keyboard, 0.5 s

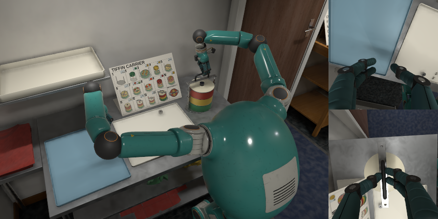R 227 797 1273, 20 98 7, 42 -3 -91, 5, tips 0 -11 145, 12 11 147, -12 12 147. L -298 838 837, 0 100 0, 77 0 64, 31, tips 0 25 145, 12 -24 146, -12 -24 147. Base. Camera 1844, -1 65 76, 100 1 0

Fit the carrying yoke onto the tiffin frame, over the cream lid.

R> d1 f1 s3 x5
